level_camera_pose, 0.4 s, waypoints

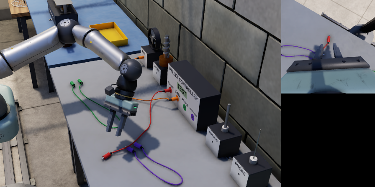R -90 829 1003, -27 87 -42, -84 1 55, 32. Base. Camera 925, 0 56 83, 100 -1 0
R478707501473587458416501555032 B500500500

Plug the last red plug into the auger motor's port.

R474713494465587464429500571032
